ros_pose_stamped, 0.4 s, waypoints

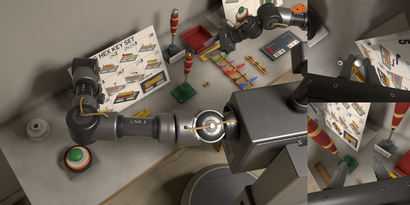R 526 102 218, 14 74 -66, 98 -18 0, 55. L 373 617 125, 0 0 -100, 94 -35 0, 26. Camera -362 518 1359, 50 -10 -86, -19 -98 0
right_pose: {position: {x: 0.5263, y: 0.1019, z: 0.2181}, orientation: {x: -0.700, y: -0.582, z: -0.319, w: 0.265}}
right_gripper: {position: 0.0551}
left_pose: {position: {x: 0.3726, y: 0.6167, z: 0.1253}, orientation: {x: -0.820, y: -0.572, z: -0.001, w: 0.001}}
left_gripper: {position: 0.0259}

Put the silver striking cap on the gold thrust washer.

right_pose: {position: {x: 0.5262, y: 0.1017, z: 0.2184}, orientation: {x: -0.700, y: -0.582, z: -0.319, w: 0.265}}
left_pose: {position: {x: 0.4137, y: 0.5017, z: 0.1801}, orientation: {x: -0.664, y: -0.747, z: 0.000, w: 0.001}}
left_gripper: {position: 0.0006}
